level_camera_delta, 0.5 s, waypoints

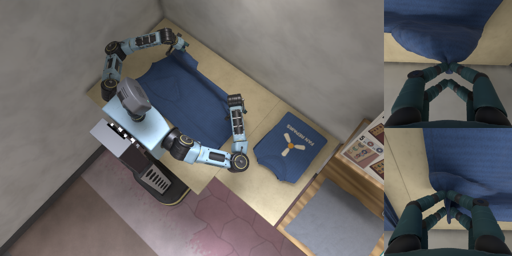R 106 1621 655, 11 99 12, -76 0 65, 0, tips 18 -10 128, 19 5 127, -19 9 128, -19 -8 128. L -195 1532 1050, 28 90 33, -76 0 65, 0, tips 19 9 129, 19 -6 128, -19 -5 128, -19 5 128. Base. Camera 1700, -9 94 33, 100 9 0

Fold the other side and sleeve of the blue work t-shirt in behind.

R480496480513500489500t500523486i500467474m500464472r500536472 L462486462503500498500t500473483i500535471m500535471r500465470 B499500500
